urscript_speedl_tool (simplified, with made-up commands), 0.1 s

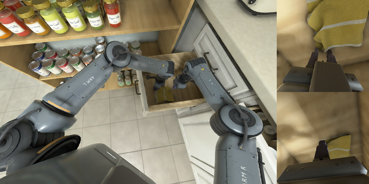R 291 671 301, -3 100 3, -7 3 -100, 0. L 146 710 318, -5 100 0, -38 -2 -93, 31. Base. Head 31 69. Camera 1186, 0 93 36, 100 0 0

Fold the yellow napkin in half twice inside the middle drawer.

right: speedl(in_tool([0.000, 0.000, 0.000, 0.00, 0.00, 0.00]), a=5)
right: rq_move(255)
left: speedl(in_tool([0.018, -0.003, 0.029, 0.00, 0.00, 0.00]), a=5)
left: rq_move(170)
set_base([0.000, 0.000, 0.00])
set_head([0.00, 0.00])
